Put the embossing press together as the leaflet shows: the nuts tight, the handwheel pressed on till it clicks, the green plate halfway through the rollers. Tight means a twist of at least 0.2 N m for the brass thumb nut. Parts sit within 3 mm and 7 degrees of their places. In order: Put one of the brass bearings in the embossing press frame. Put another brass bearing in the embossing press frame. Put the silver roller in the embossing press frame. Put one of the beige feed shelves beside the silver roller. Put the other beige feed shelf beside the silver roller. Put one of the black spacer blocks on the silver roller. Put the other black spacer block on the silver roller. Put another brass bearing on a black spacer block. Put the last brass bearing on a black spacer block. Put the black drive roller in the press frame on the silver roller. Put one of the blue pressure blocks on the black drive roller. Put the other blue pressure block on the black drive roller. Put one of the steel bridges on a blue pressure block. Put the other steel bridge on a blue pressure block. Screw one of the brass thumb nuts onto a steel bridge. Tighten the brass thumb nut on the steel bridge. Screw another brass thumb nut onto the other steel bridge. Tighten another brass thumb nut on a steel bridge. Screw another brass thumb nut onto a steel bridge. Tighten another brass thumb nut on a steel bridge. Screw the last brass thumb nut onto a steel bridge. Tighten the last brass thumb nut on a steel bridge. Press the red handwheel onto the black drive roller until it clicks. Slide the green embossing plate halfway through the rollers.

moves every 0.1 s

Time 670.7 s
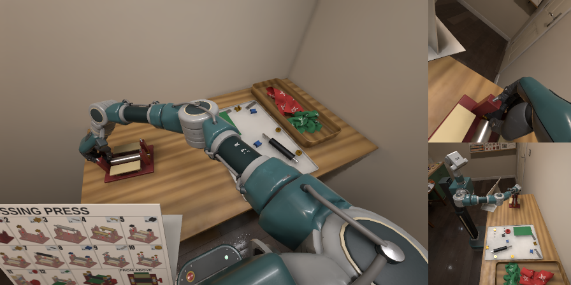C553 R393633328500600500405500470018t515529624i521562625m505562626r489566622l473577610e492571313 E477552

R501503499
hold
hold
Rt501513496i500492497m500495498r500504500l501503500
Rt500505499i500497499m500498499r500502500l500501500
Rt500499500i500501500m500501500r500499500l500499500
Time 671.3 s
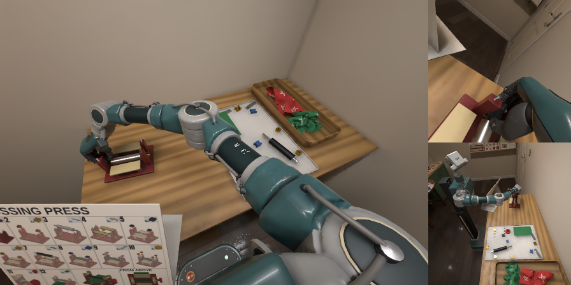C553 R393634328500600500405500470018t515529624i521563625m504562626r489569622l473579610e492571313 E477552

Rm500501500r500499500l499499500
Rt500498500i500502500m500502500r500501500l500502500
Rt500498500i500502500m500502500r500503500
Rt500495500i500505500m500505500r500505500l500505500
Rt500490500i500508500m500508500r500506500l500506499
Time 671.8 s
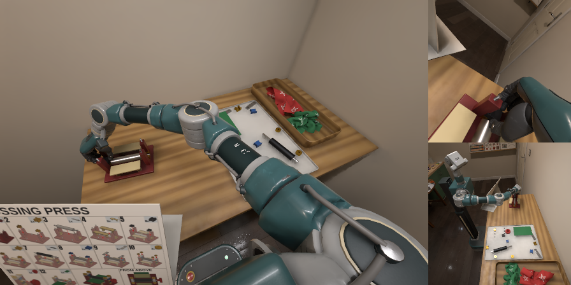C553 R393634328500600500405500470025t515527624i521567626m504566626r489570622l473581611e492571313 E477552

Rt500490500i500506500r499503500l500505499
Rt500491500l500504499
Rl500503500
Rl500501500
R500498499m500500499
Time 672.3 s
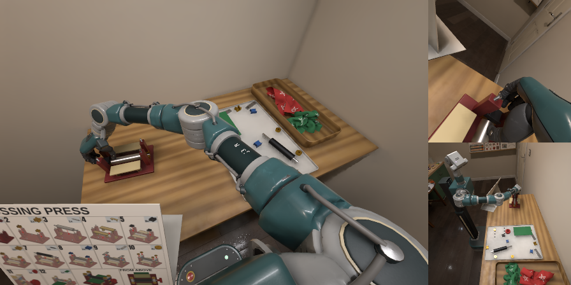C553 R393634328500600500405500470042t515516624i521573626m504573626r488573622l473588609e492572313 E477552

R500485499t500500501l500497500
R501467498t500503501l499499500e502478507
R512454499500499500500t500505500l499496500e516472514
R525450500500498500500l499498500e529473519
R543465503500497500500l500495500e545482523
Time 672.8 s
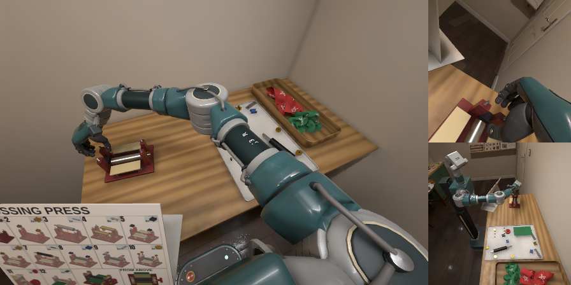C553 R397618328500600500405500469038t515519625i521573626m504573625r488573622l472583610e499561319 E477552

R558486504500496500500t500502500l501494499e555491524
R566501505500496499500t500501500l501494500e562500520
R567504505500495499500l500496500e563503514
R567505504499494500500e561504509
R567507505499494500500
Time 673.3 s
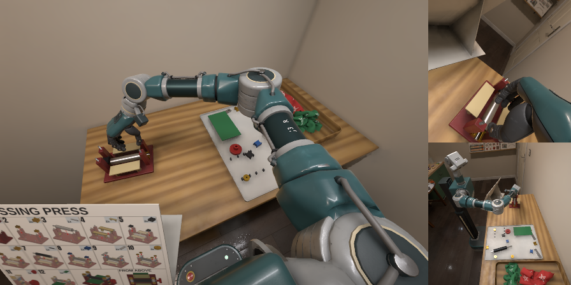C553 R429615331500600500408500461037t515521624i521573626m504573625r488573622l472576609e530559327 E477552

R566506505500494499500l500499500
R566506505500494499500e557505495
R566506504500494499500e556504491
R566506505499494499500e555504487
R566506505499494499500e552503484
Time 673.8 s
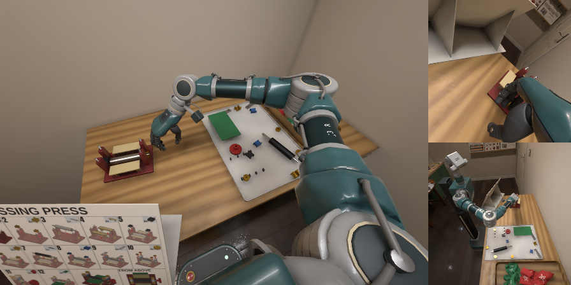C553 R463617333500600500412500452037t515521624i521573626m504573625r488573622l472575609e560561324 E477552

R566507505500493499500
R567507504500493499500
R566506505500494499500
R566506505500494499500e542499474
R566505505500494499500e537497474
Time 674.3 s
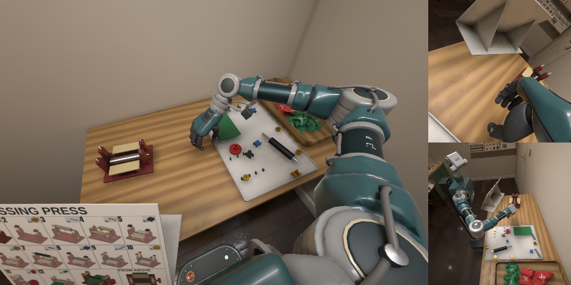C553 R497620336500600500418500443037t515521624i521573626m504573625r488573622l472575609e584561312 E477552

R566506504499495499500e536496472
R566506505499495499500e531496473
R564509505500495499500
R561513505500496499500
R547521503500497500500
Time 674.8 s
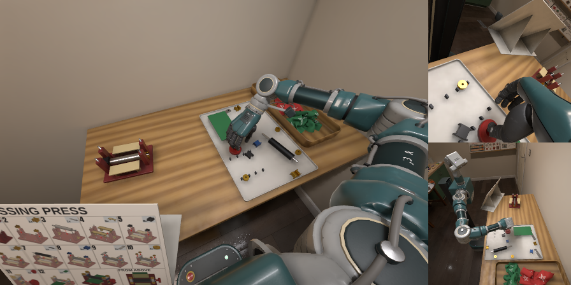C553 R530625338500600500423500436037t515521624i521573626m504573625r488573622l472575609e599560298 E477552

R529526502500498500500
R512521501
R504509500
R500501499
hold
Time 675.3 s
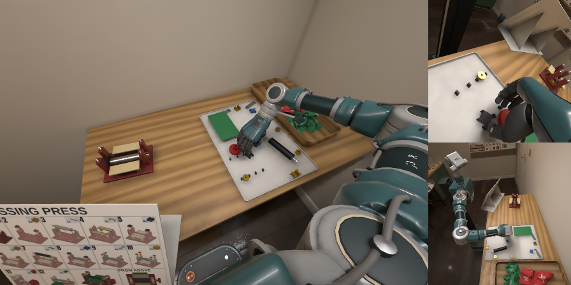C553 R539633339500600500424500435037t515521624i521573626m504573625r488573622l472575609e601561296 E477552

hold
R500495499500495499500
R500491498500488500500
R499493499500479500500
R499499499500470500500
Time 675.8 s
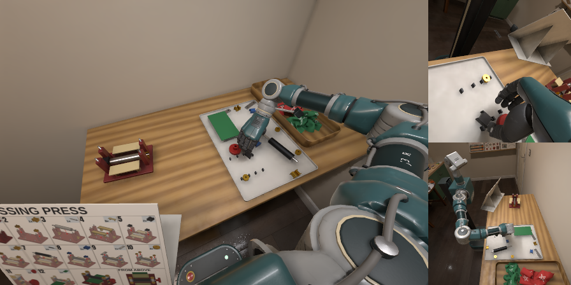C553 R539630339500600499440500420037t515521624i521573626m504573625r488573622l472575609e599562299 E477552

R499504499500465499500e480503520
R500505499500463499500e479501520
R500504499500463500500
R500504498500463500500
R500504498500463499500
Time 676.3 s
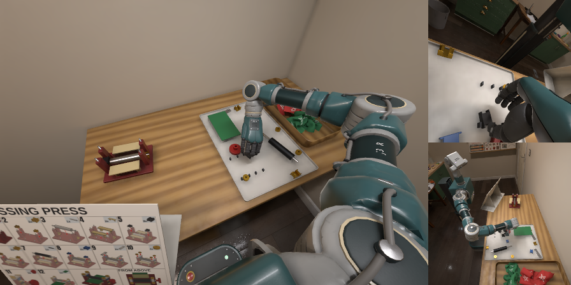C553 R539633339500600499502499400037t515521624i521573626m504573625r488573622l472575609e589563308 E477552

R500504498500463499500
R499505499500464500500e486501510
R500505498500466500500e489498508
R500504499500470499500
R500503499501476499500
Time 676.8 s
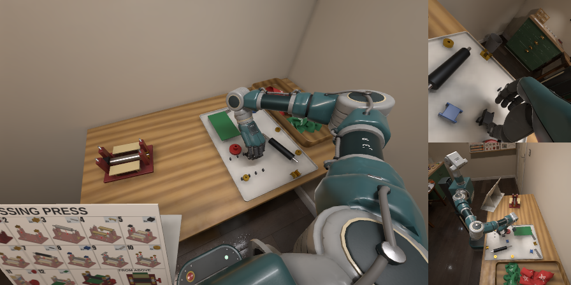C553 R540635339501600499559499419037t515521624i521573626m504573625r488573622l472575609e583564313 E477552

R499502499501486500500
R499500498500495500500
hold
R500500499500500500500
R500500499
hold
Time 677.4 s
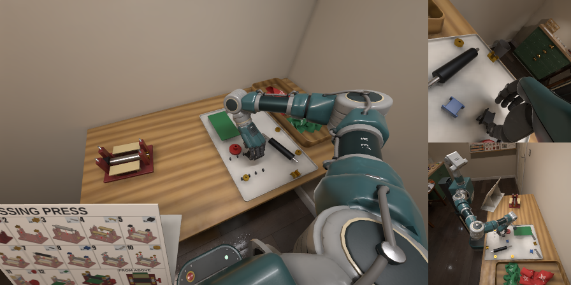C553 R539636339501600499565499424037t515521624i521573626m504573625r488573622l472575609e582564313 E477552

R499508498
R499518498
R500521499
R500517499
R500510498
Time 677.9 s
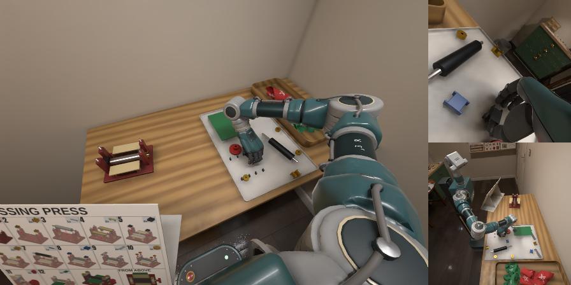C553 R540644338501600499565499424037t515521624i521573626m504573625r488573622l472575609e581567313 E477552

R500504497
R503501496
R505500493
R507500491
R507500490t500501500
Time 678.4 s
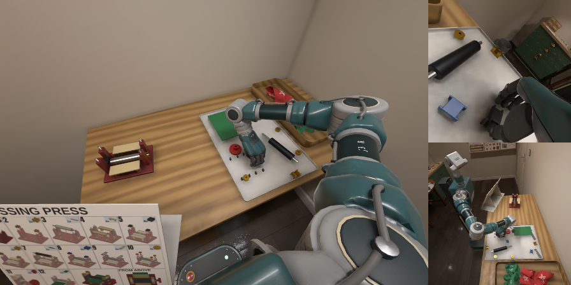C553 R542645336501600500565499424037t515521624i521572625m504573625r488573622l472575609e583567312 E477552

R505499493
R502498496
R499492499
R497484501
R498478501
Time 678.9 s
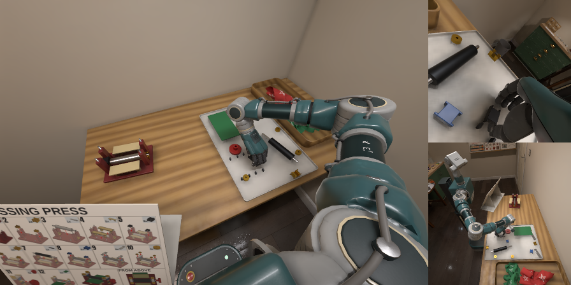C553 R542641335501600499565499424036t515521624i521572626m504573625r488573622l472575609e585566311 E477552

R499476499
R500481499
hold
hold
R499500499
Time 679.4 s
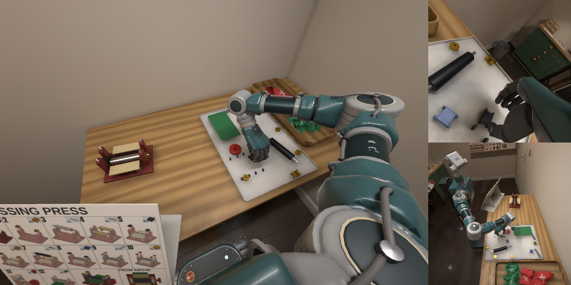C553 R542635335501600499565499424036t515521624i521572626m504573625r488573622l472575609e586564310 E477552

hold
hold
R499495498500509500500t500495500i500504500m500504500r500504500l500504500
R499491499500518500500t500493500i500507500m500507500r500507500l500506500e505495497
R500492499500529500500e506496496
R500495499500536500500e509499493
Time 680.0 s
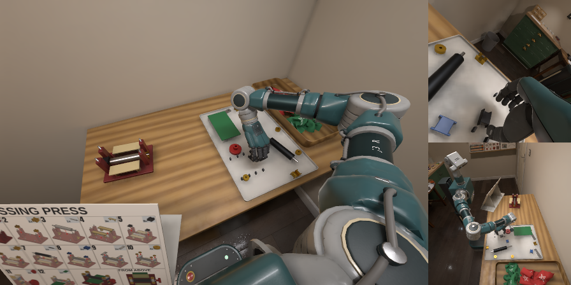C553 R542632335501600499546499411048t515516624i521578626m504579625r487579622l472581610e588562309 E477552

R500498498500540500500e512501490
R500498499500540500500
R500498499500540500500
R499498499501541500500
R499498498501541500500
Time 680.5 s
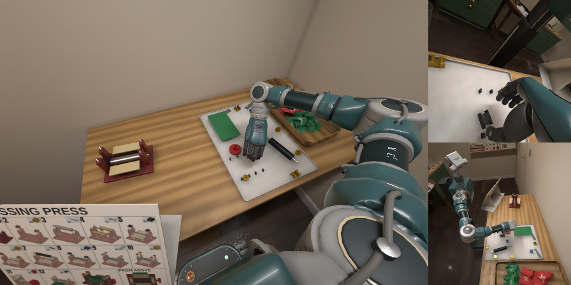C553 R542632335501600499475500403050t515515624i521579626m504580625r488580622l472581610e595563303 E477552

R499498498500540501500
R500498499500540501500
R500498499500540500500
R499498499501540500500
R499498499501541500500
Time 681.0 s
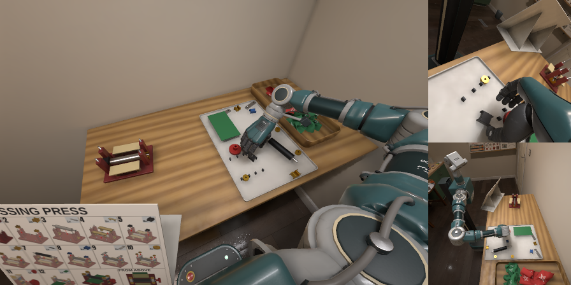C553 R542631335502600499417501444050t515515624i521579626m504580625r488580622l472581610e605560290 E477552

R499498498501541500500
R499499498500540501500
R499499499501540501500
R500499499501540500500e513492473
R499499499501539500500
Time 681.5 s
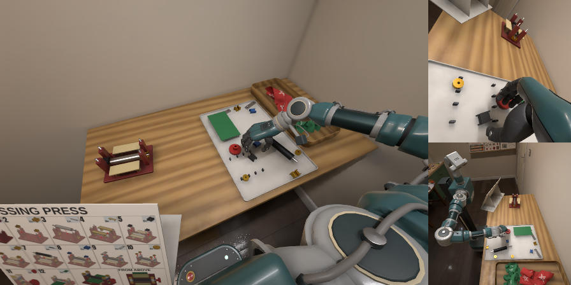C553 R542631336501600499401501514050t515515624i521579626m504580625r488580622l472581610e613555276 E477552

R499500498500538500500
R499500499500535500500e506495485
R498501499500533500500
R498500499500532500500
R499500498500532500500
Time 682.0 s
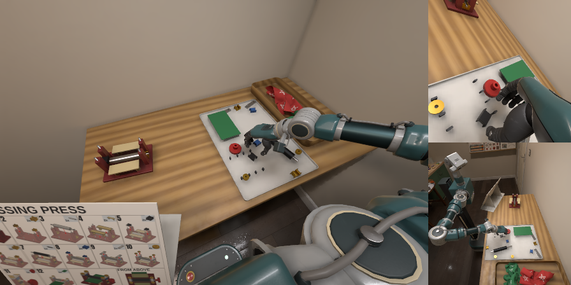C553 R542630336501600499428502569050t515515624i521579626m504580625r488580622l472581610e616551269 E477552

R499500499501532500500
R499501499501534500500
R498500500501537500500
R499500501501540500500
R499500501500541500500
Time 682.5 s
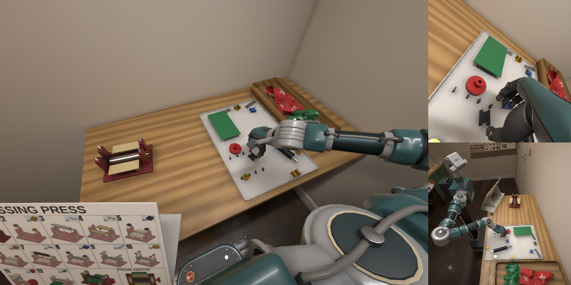C553 R542630336501600499483501599050t515515624i521579626m504580625r488580622l472581610e614554274 E477552

R499501500500541500500e485512534
R498501499500541499500
R498502499500541499500e477510540
R499502499499540499500
R500501500500536499500
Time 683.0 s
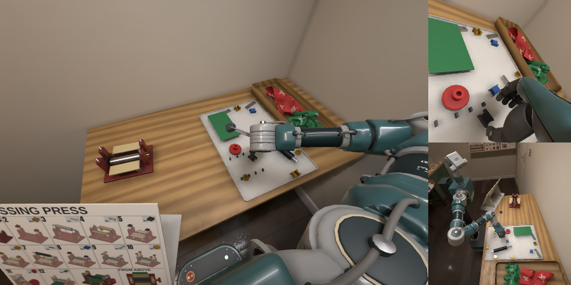C553 R541632336500600500553500585050t515515624i521579626m504580625r488580622l472581610e604561292 E477552

R500502498499531499500
R499501498499521499500
hold
R499499499500502500500
R500499499
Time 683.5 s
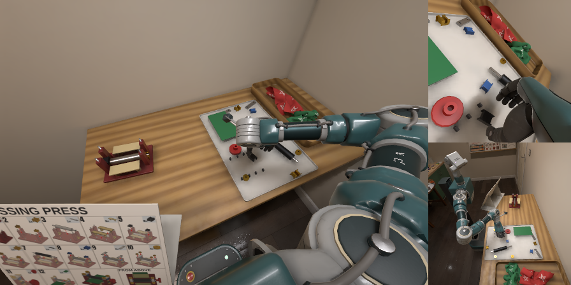C553 R541632336501600499576500565050t515515624i521579626m504580625r488580622l472581610e598563299 E477552

Rt500502500i500499500r500499500l500501500
R499506499t500507500i500495500m500496500r500495500l500496500
R499515499l500496500
R500521499i500495500m500496500r500494500
R500522499t500504500i500494500m500496500r500494500l500496500
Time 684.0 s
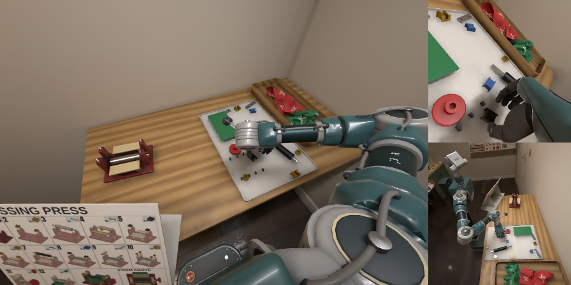C553 R541638336501600499576500565039t515521624i521574626m504576625r488575622l472578610e598565300 E477552

R500517499t500504500i500494500m500496500r500494500
R499512499t500504500i500494500m500496500r500494500l500496500
R499506499t500504500i500494500m500496500r500494500l500496500
R499503498t500504500i500494500m500496500r500494500l500496500
Rt500504500i500494500m500496500r500494500l500496500
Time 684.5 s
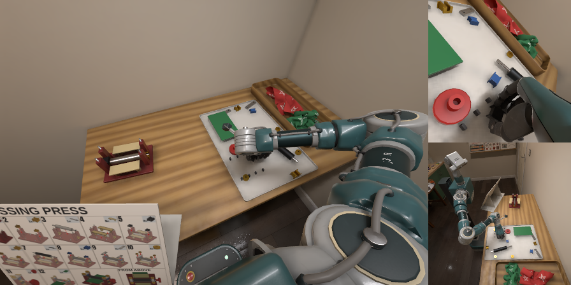C553 R541644336501600499576500565025t515527625i521565626m504569625r488565622l472572610e597567300 E477552

Rt500505500i500494500m500496501r500494500l500495500
Rt499500500i500499500m500496501r500494500l500495500
Rm500495500r500494500l500494500
Rm500494499r500494499l500494500
Rm500494499r500494499l500494500
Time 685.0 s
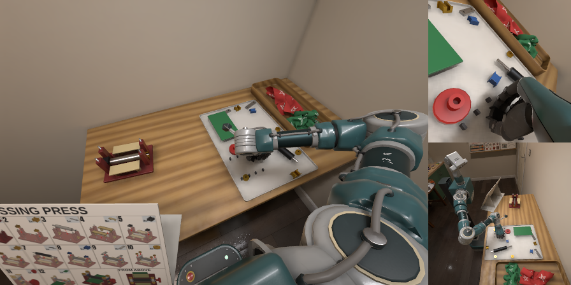C553 R541644336501600499576500565021t515526625i521563626m504563626r488556622l472563610e597567300 E477552

Rt501506499i500496499m500499500r500503500l500497500
Rm500501500r501503500l500506501
Rl500506501
Rt500505499m500499499r501503500l500506501
Rl500506500
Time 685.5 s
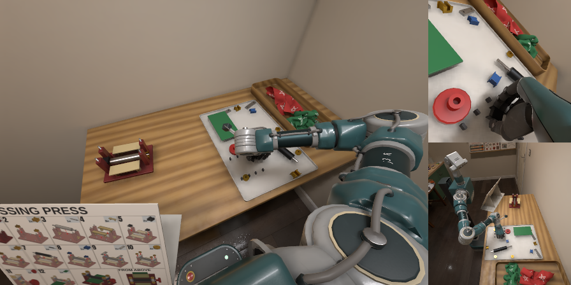C553 R541644336501600499576500565020t515528625i521562626m504563626r488557621l472566611e597567300 E477552

Rm500499499r500503500l500507500
Rr500504500l500507500
Rr500504500l501507500
Rr500504500l501506500
hold
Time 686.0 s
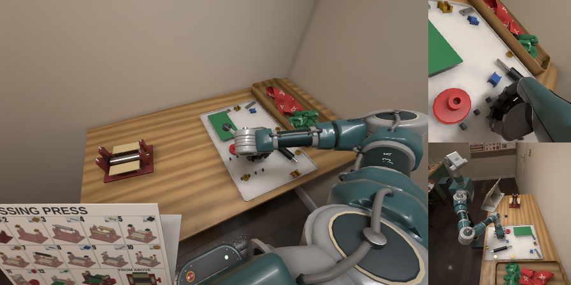C553 R541644336501600499576500565020t515528625i521562626m504563625r489563622l473577611e597567300 E477552

hold
R491488499500495500500
R479477499500489500500e496492506
R460476498500480500500
R446483498500471500500
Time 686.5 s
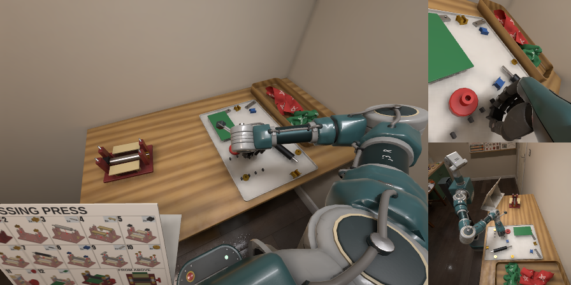C553 R533637336501600499565500576020t515528625i521562626m504563625r489565622l473579611e594566303 E477552

R440487498500464500500
R441488498500462500500
R444488498500461501500e484495513
R446488498500461501500e484492512
R448489498500461501500e487492510
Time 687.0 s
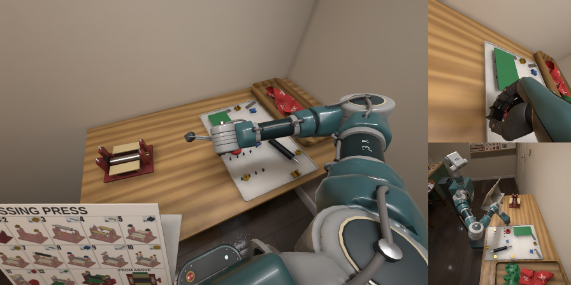C553 R504631336501600499504501600020t515528625i521562626m504563625r489565622l473579611e583565312 E477552

R449490498500460501500e487493509
R450489498500460501500
R450489498500460501500
R450489498500461501500
R450489498500461501500
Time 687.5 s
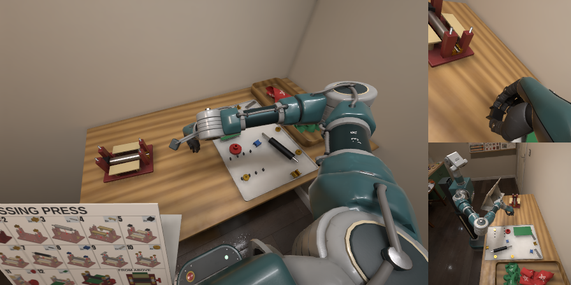C553 R478625336502600499438502578020t515528625i521562626m504563625r489565622l473579611e574561318 E477552

R449488499500461501500e470486514
R447488499500461501500
R444488499500461501500
R442488498499461501500
R440487499499463501500
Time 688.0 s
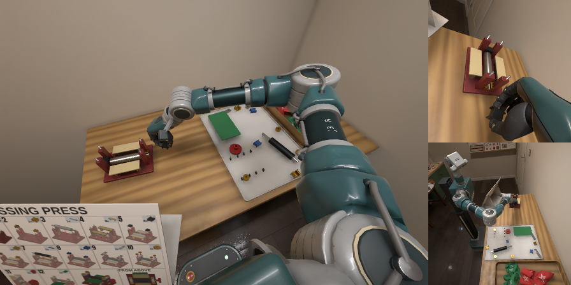C553 R450620336502600499402503519020t515528625i521562626m504563625r489565622l473579611e553555326 E477552

R441489499500467501500
R451497498500474501500
R465504497500483501500
R482505498500491501500
R494502499501497501500
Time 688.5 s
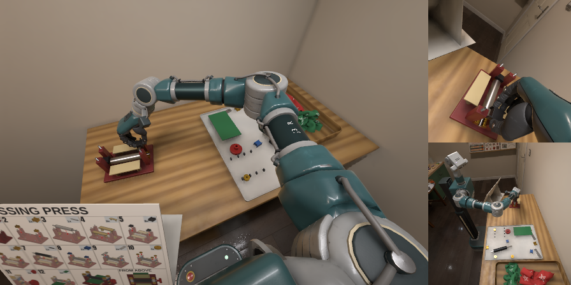C553 R429619336502600499402502479020t515528625i521562626m504563625r489565622l473579611e531561327 E477552

hold
hold
R499502499499501500500
R499504498499501499500
R500505498499500499500
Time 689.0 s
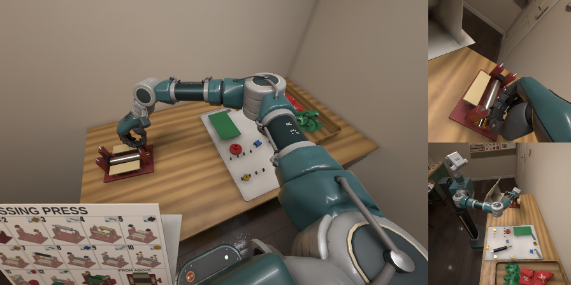C553 R428620336502600499402501480020t515528625i521562626m504563625r489565622l473579611e530562327 E477552

R500505498
R500507499
R499510499e498504499
R499514499e497505499
R499518498
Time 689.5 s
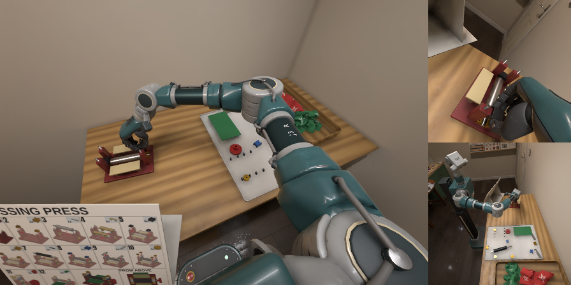C553 R428625336502600498402502479020t514528625i521562626m504563625r489565622l473579611e529564327 E477552

R500521498
R500520499
R500515499
R499509499
hold
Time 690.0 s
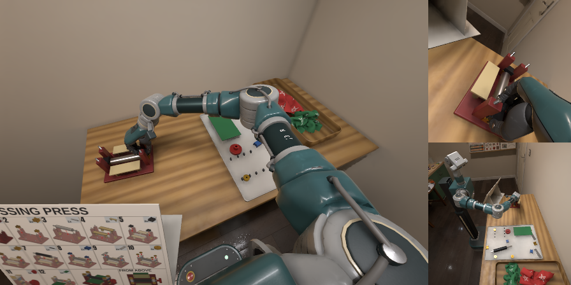C553 R429634336502600498402502479020t514528625i521562626m504563625r489565622l473579611e529569326 E477552

hold
hold
Rt500502500i500498500r500503500l500502500
Rt500499500i500499500m500499500r500501500l499500500
Ri500501500m500501500l500501500
